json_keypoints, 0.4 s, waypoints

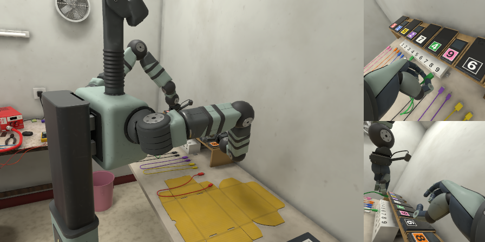R 562 -2 216, 24 83 -50, 54 31 78, 13, tips 14 21 91, 14 58 91, 5 36 62, -8 34 56. L 544 158 169, 18 -46 -87, -51 -80 31, 1, tips 18 -31 91, 15 -51 92, 6 -38 53, -8 -36 47. Base. Camera -311 -718 647, 65 68 -33, 74 -67 8
{"right": {"points": [532.9, -102.2, 275.8, 552.9, -7.5, 203.0, 570.9, 2.9, 228.9], "thumb": [14.4, 21.1, 90.8], "index": [14.2, 57.6, 91.3], "middle": [5.4, 36.3, 62.0], "ring": [-8.5, 34.0, 55.5]}, "left": {"points": [522.6, 212.9, 273.6, 538.8, 149.9, 172.3, 549.4, 166.4, 165.8], "thumb": [17.6, -31.2, 91.3], "index": [15.0, -50.9, 91.6], "middle": [5.6, -38.0, 52.8], "ring": [-8.2, -35.8, 47.2]}, "base": [0.0, 0.0, 0.000]}

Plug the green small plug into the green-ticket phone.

{"right": {"points": [532.8, -102.8, 275.9, 552.7, -8.1, 203.0, 570.7, 2.3, 228.9], "thumb": [14.6, 20.7, 90.6], "index": [14.0, 57.5, 91.3], "middle": [5.4, 36.2, 62.0], "ring": [-8.5, 34.0, 55.6]}, "left": {"points": [517.9, 231.2, 253.8, 560.7, 213.5, 142.6, 565.6, 232.9, 143.2], "thumb": [20.3, -56.2, 70.9], "index": [21.0, -28.2, 74.3], "middle": [5.7, -38.1, 52.7], "ring": [-8.2, -35.0, 47.9]}}
